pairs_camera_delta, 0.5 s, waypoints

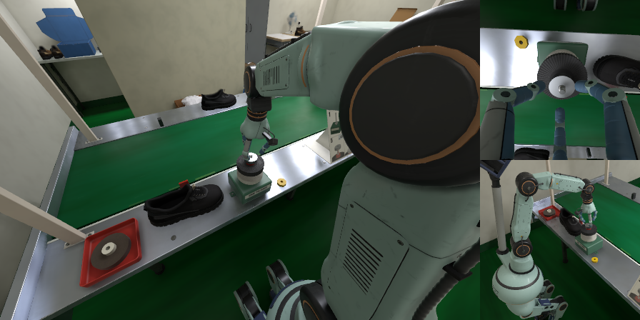R 45 -33 594, -3 66 75, -100 0 -4, 54, tips 0 -35 147, 31 18 146, -30 18 147. Base. Camera 618, 0 -71 -71

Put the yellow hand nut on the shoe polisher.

position x=+87 y=+15 z=+25 rotation rx=+15.7 ry=-6.7 rz=-8.3 grip=+5 thumb thumb_x=+0 thumb_y=-3 thumb_z=+0 index index_x=+2 index_y=+1 index_z=+0 middle middle_x=-2 middle_y=+1 middle_z=+0 | base forward=+0 left=+0 turn_left=+0.0
